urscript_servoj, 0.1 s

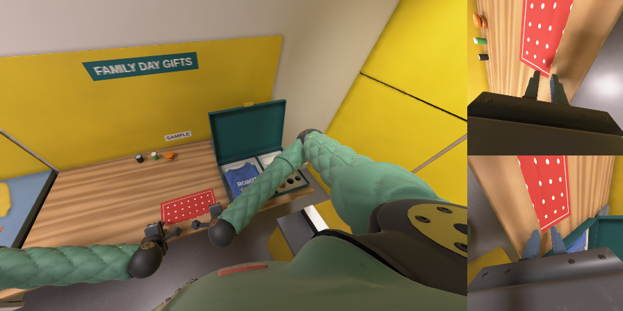R joints 61 30 -118 139 4 -103 24, 426 -34 36, 67 1 -75, 75 1 67, 22. L joints 61 54 -122 144 -8 -88 19, 425 195 32, 68 0 -74, -74 -1 -68, 22. Torso joints 767. Base. Head -18 48. Camera 135 -22 724, 63 -21 -75, -31 -95 0
servoj([1.0698, 0.5283, -2.0521, 2.4200, 0.0691, -1.7993, 0.4187]) # right
rq_move(203) # right
servoj([1.0722, 0.9484, -2.1256, 2.5171, -0.1343, -1.5426, 0.3289]) # left
rq_move(204) # left
set_torso([0.767])
set_base([0.000, 0.000, 0.0000])
set_head([-0.3135, 0.8364])

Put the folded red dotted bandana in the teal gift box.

servoj([1.0840, 0.5428, -2.0054, 2.4383, 0.1750, -1.7751, 0.4009]) # right
servoj([1.0748, 0.9480, -2.1241, 2.5189, -0.1235, -1.5426, 0.3255]) # left
